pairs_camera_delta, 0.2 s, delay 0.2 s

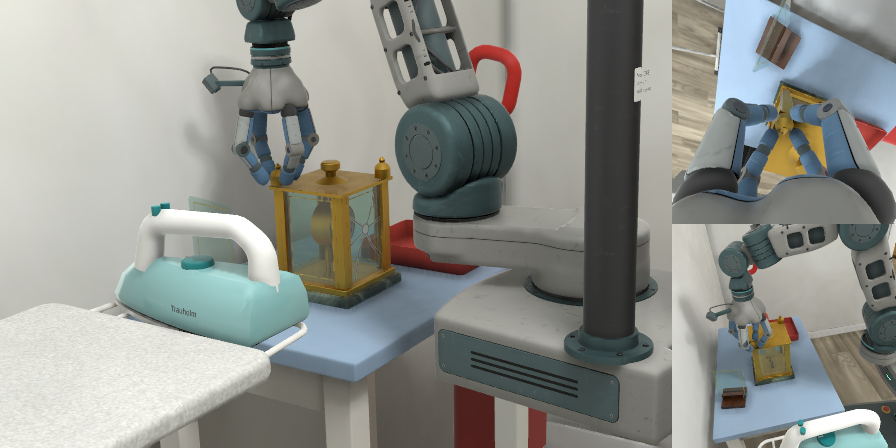R -87 -79 1689, 5 97 26, 86 -17 48, 30, tips 0 -25 157, 25 0 158, 0 24 158, -24 0 157. Base. Camera 560, -4 -96 -26

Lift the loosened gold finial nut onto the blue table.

position x=+0 y=+0 z=+0 rotation rx=+0.2 ry=-3.0 rz=-0.9 grip=-23 thumb thumb_x=+0 thumb_y=+6 thumb_z=+0 index index_x=-7 index_y=+0 index_z=+0 middle middle_x=+0 middle_y=-7 middle_z=+0 ring ring_x=+5 ring_y=+0 ring_z=+0 | base forward=+0 left=+0 turn_left=+0.0
